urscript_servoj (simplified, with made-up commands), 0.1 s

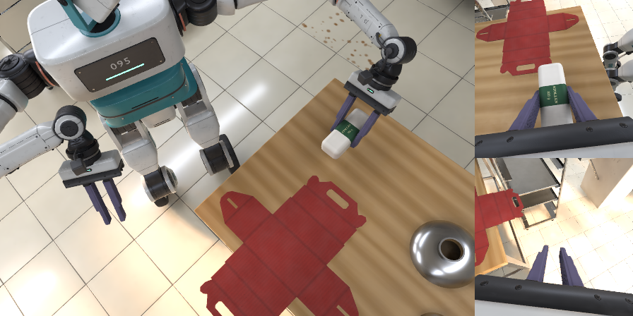R joints 99 42 -84 135 -111 102 101, 434 -165 161, 56 -12 -82, -21 -98 0, 26. L joints 71 84 -73 77 -57 80 -79, 452 463 75, 21 -54 -82, -93 -36 0, 58. Torso joints 326. Base. Camera 838 102 1063, -42 6 -91, 39 91 -12
right: servoj([1.7213, 0.7343, -1.4656, 2.3628, -1.9433, 1.7846, 1.7696])
right: rq_move(203)
left: servoj([1.2359, 1.4598, -1.2679, 1.3489, -0.9976, 1.3928, -1.3875])
left: rq_move(140)
set_torso([0.326])
set_base([0.000, 0.000, 0.0000])

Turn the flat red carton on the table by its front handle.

right: servoj([1.7095, 0.7355, -1.4754, 2.3680, -1.9604, 1.7785, 1.7752])
left: servoj([1.2324, 1.4608, -1.2802, 1.3493, -0.9932, 1.3794, -1.3965])
left: rq_move(147)
set_torso([0.354])
